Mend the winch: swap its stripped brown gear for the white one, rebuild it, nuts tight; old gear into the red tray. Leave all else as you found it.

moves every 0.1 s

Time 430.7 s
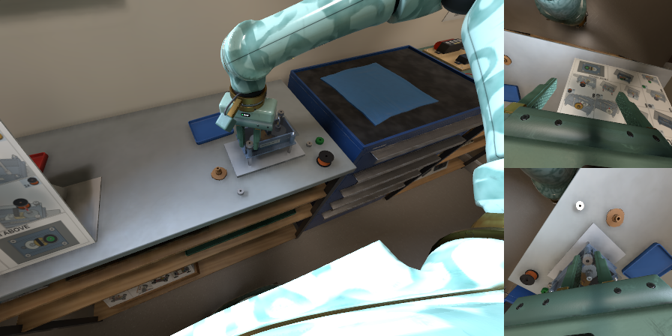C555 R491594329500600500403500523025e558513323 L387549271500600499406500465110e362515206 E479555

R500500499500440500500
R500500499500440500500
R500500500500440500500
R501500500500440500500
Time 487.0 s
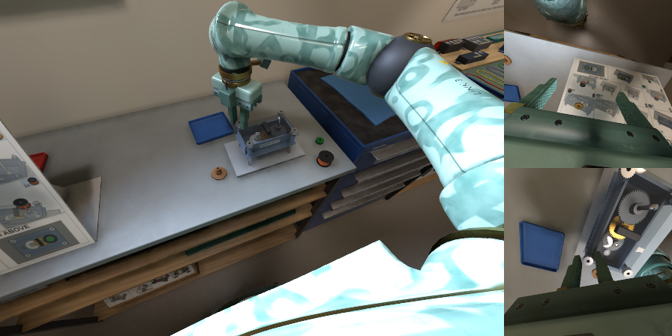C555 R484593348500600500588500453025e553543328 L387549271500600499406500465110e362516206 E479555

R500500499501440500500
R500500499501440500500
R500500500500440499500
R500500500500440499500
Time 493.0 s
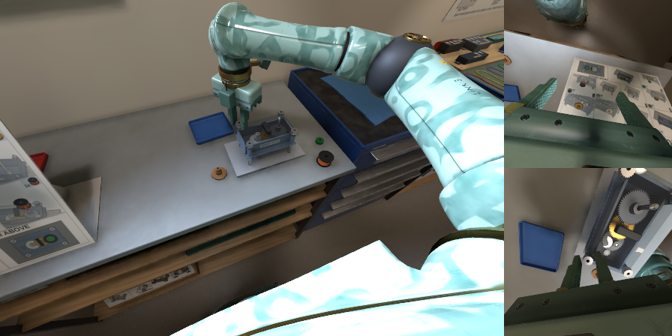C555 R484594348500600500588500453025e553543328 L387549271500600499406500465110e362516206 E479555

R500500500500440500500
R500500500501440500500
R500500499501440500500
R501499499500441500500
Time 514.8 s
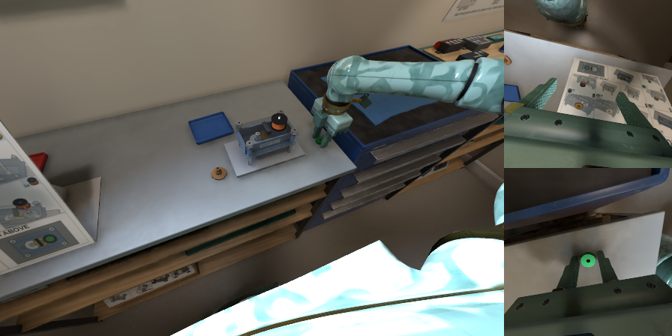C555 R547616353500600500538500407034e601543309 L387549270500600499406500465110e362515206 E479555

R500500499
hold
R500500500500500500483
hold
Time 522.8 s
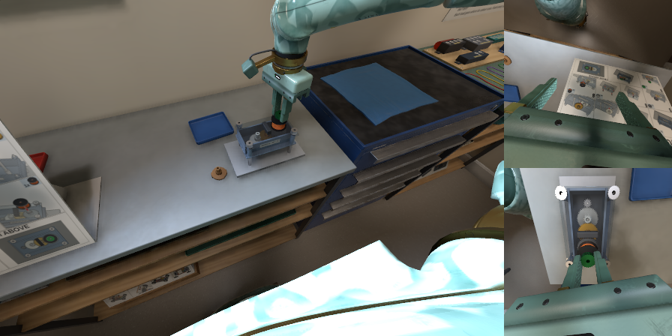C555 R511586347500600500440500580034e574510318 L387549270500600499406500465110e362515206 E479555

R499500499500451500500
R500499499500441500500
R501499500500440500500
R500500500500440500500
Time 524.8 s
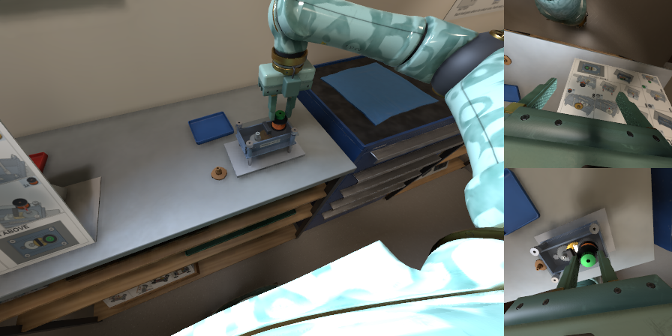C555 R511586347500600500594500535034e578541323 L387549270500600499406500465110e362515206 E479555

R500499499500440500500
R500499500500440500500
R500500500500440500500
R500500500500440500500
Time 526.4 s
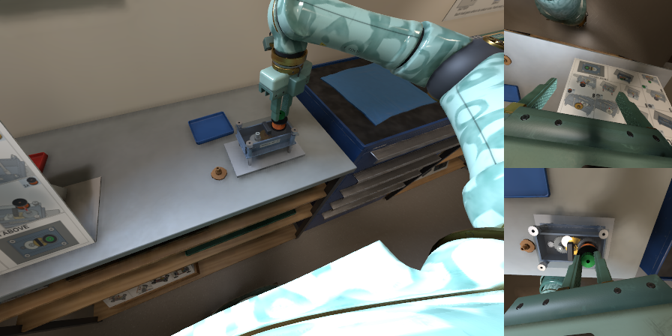C555 R511586348500600500579500561023e578543323 L387549270500600499406500465110e362515206 E479555

R500499499500560500492
R500499499500560500500
R500499499500560500500
R500499499500560500500
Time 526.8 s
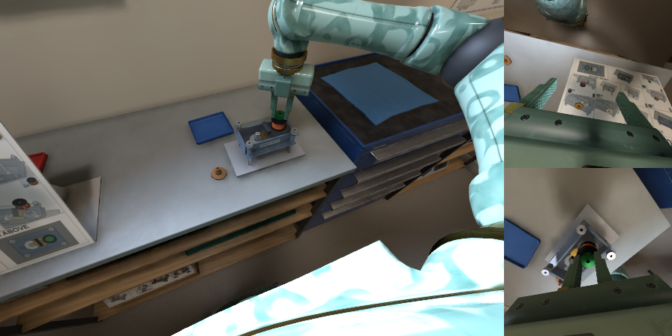C555 R511586348500600500594500466023e578536322 L387549270500600499406500465110e362515206 E479555

R500499499500560500500
R500499499500561500500
R500499499500561500500
R500499499500560500500
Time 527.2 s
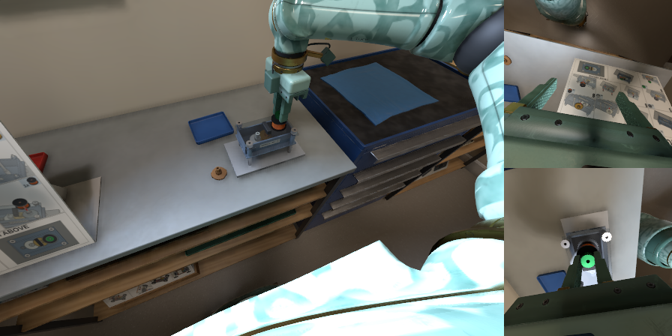C555 R511586347500600500542500409023e579531322 L387549270500600499406500465110e362515206 E479555

R499499499500560500500
R499499499500560500500
R499499499500560500500
R500499499500560500500
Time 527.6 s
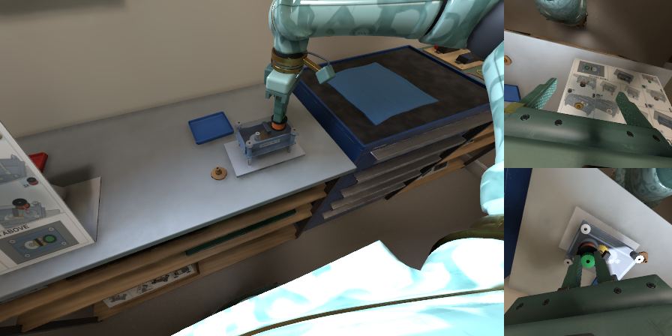C555 R511586347500600500446500416023e578525321 L387549270500600499406500465110e362515206 E479555

R500499499500560500500
R500499500500560500500
R500499500500560500500
R500499500500560500500
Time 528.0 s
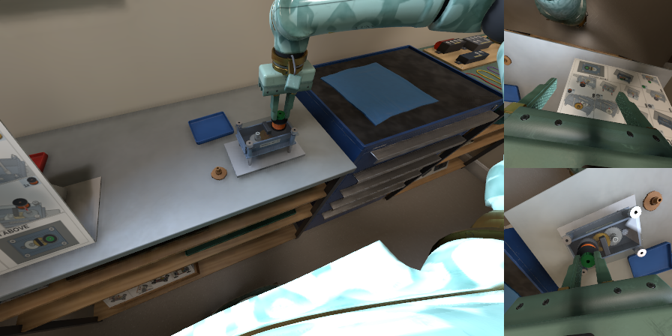C555 R511586347500600500401500489023e577519320 L387549270500600499406500465110e362515206 E479555

R500499500500560500500
R500499500500560500500
R500499500500560500500
R500499500500556500500
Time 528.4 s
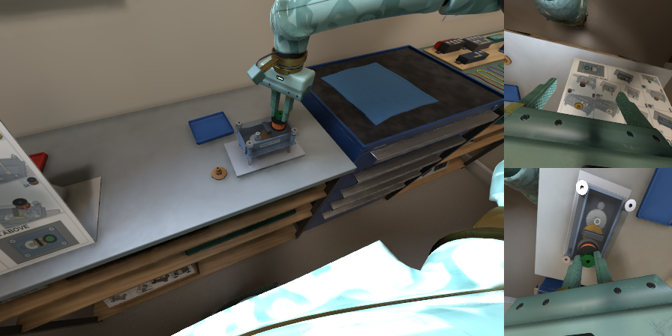C555 R511586347500600499428500570023e575512319 L387549270500600499406500465110e362515206 E479555

R500499500500535500500
R500499500500513500500
hold
hold
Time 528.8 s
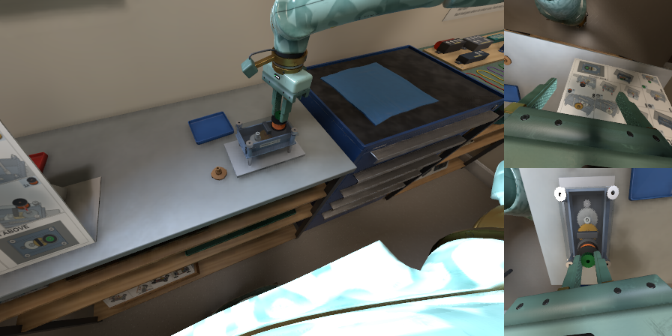C555 R511586347500600499445501583023e574510318 L387549270500600499406500465110e362515206 E479555

R500499500500475500511
R500499500500450500500
R501499500500440500500
R501500499500439500500
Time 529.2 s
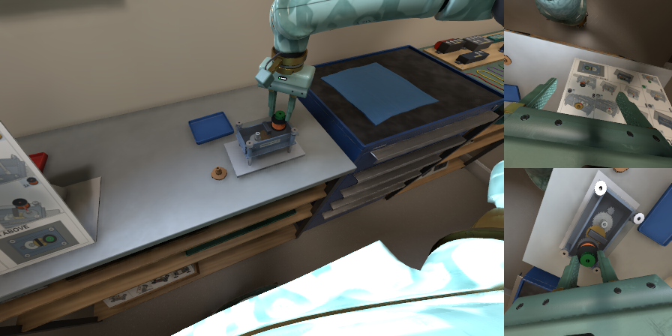C555 R511586347500600500404500529034e576515320 L387549270500600499406500465110e362515206 E479555

R500500499500440500500
R500500499500440500500e504513502
R500500500500440500500
R500500500500440500500
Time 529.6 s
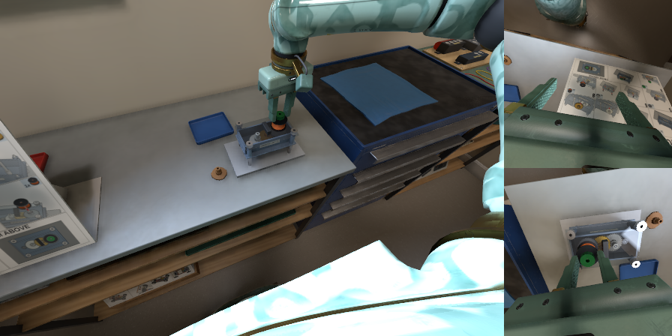C555 R511586348500600500417500444034e577521321 L387549271500600499406500465110e362516206 E479555

R501500500500440500500
R500500499500440500500
R500500499500440500500
R500500499500440500500
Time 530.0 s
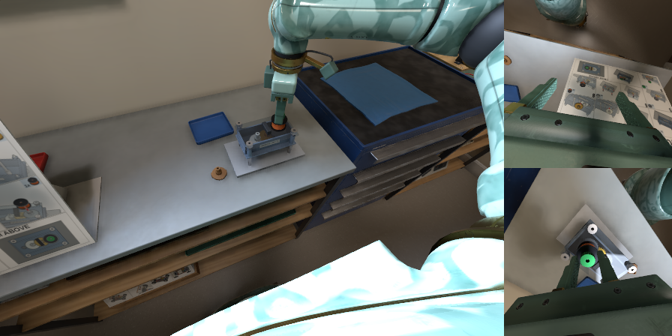C555 R511586347500600500492500400034e578528322 L387549271500600499406500465110e362516206 E479555

R500500500500440500500
R500499500500440500500
R500499500500441500500
R500500499500441500500
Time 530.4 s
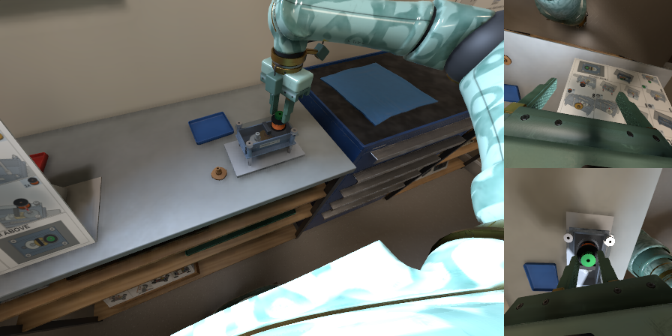C555 R511586348500600500572500431034e578534322 L387549271500600499406500465110e362516206 E479555

R500500499500440500500
R501500499501440500500
R501500499500440500500
R500500500500440500500
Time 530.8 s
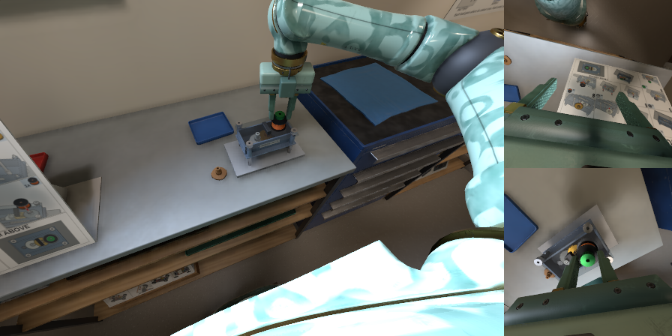C555 R511586348500600500599500513034e578540323 L387549271500600499406500465110e362516206 E479555

R500500500500440500500
R500500499500440500500
R500500499500440500500
R500500499500440500500
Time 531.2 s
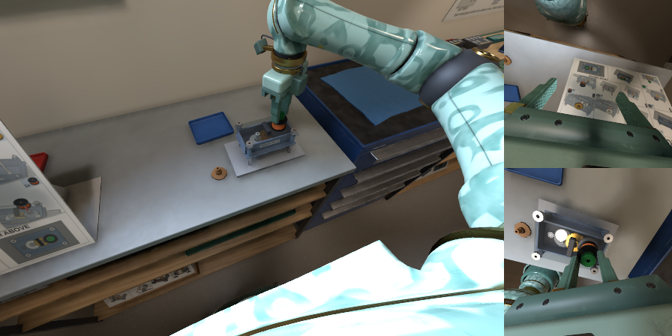C555 R511586348500600500552500585034e577547323 L387549271500600499406500465110e362516206 E479555

R500500500500440500500
R500499500500444500500
R500500499500465500500
R500500499500487500500
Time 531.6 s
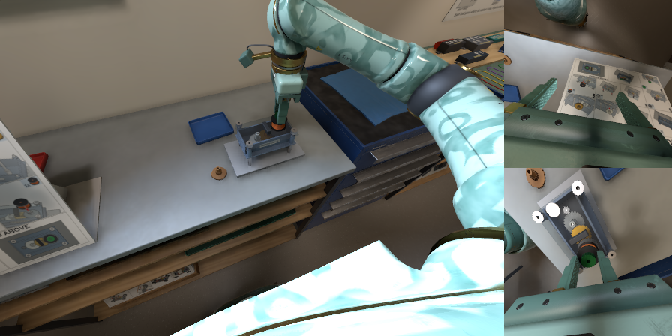C555 R511586348500600500490500599034e575552323 L387549271500600499406500465110e362516206 E479555

hold
hold
R501499500500525500483
R501499500500550500500
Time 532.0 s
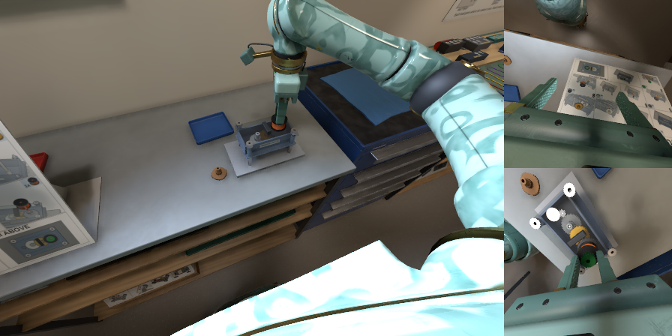C555 R511586348500600500514500599023e576551323 L387549271500600499406500465110e362516206 E479555

R501499500500560500500
R500500499500560500500
R500500499500560500500
R500500500500561500492
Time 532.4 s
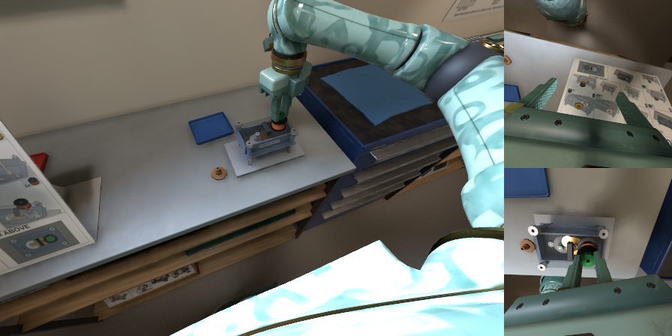C555 R511586348500600500579500561023e577544323 L387549271500600499406500465110e362516206 E479555

R500500500500561500500
R500500499500560500500
R500500499500560500500
R500500499500560500500
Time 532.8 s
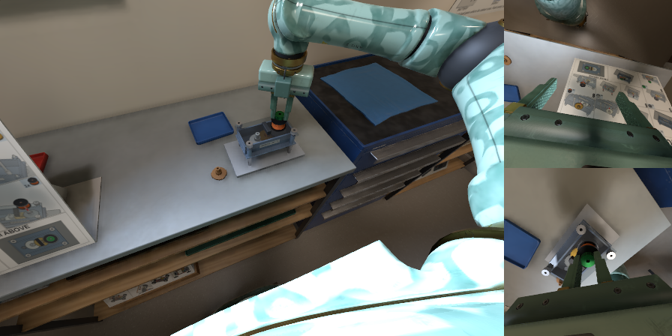C555 R511586348500600500594500465023e578537323 L387549271500600499406500465110e362516206 E479555

R500500500500560500500
R500500500500560500500
R500500500500560500500
R500500500500560500500
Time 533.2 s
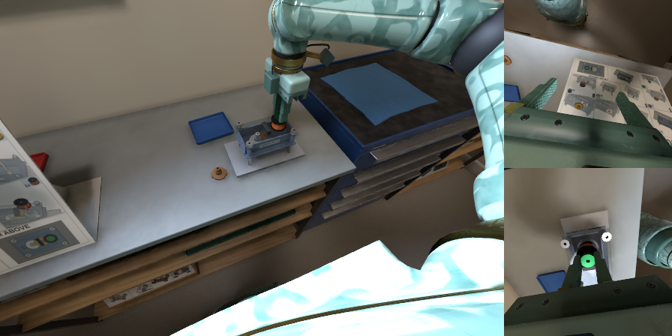C555 R511586348500600500542500409023e578532322 L387549271500600499406500465110e362516206 E479555

R500500500500560500500
R500500500500560500500
R500500500500560500500
R500500500500560500500
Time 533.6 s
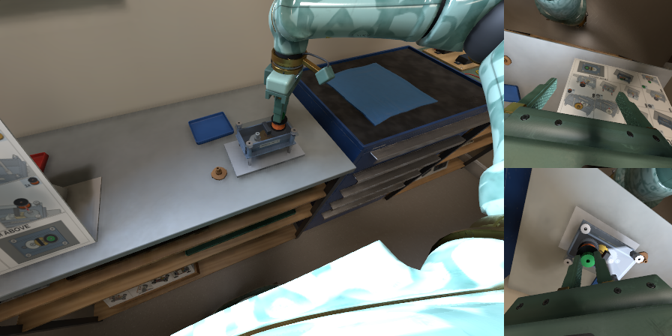C555 R511586348500600500446500416023e578526322 L387549271500600499406500465110e362516206 E479555

R500499500500560500500
R500499500500560500500
R500499500500560500500
R500499500500560500500
